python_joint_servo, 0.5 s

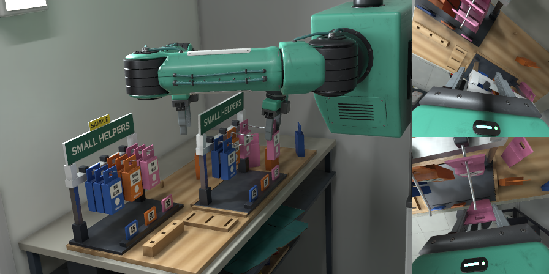R joints 64 48 -82 138 61 -95 86, 394 -166 186, 14 0 -99, 2 -100 0, 55. L joints 92 28 -94 101 90 -87 -85, 567 75 268, 1 0 -100, 37 -93 0, 72. Torso joints 791. Base. Camera -273 1444 724, 47 -83 -29, -88 -47 -8
right.servo_j([1.110, 0.841, -1.425, 2.408, 1.068, -1.651, 1.496])
right.gripper.move(0.055)
left.servo_j([1.597, 0.494, -1.635, 1.768, 1.570, -1.512, -1.484])
left.gripper.move(0.072)
torso.move(0.791)
base.move(0.000, 0.000, 0.000)

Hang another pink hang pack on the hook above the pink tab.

right.servo_j([1.102, 0.816, -1.422, 2.395, 1.060, -1.658, 1.520])
right.gripper.move(0.053)
left.servo_j([1.591, 0.504, -1.640, 1.768, 1.568, -1.509, -1.488])
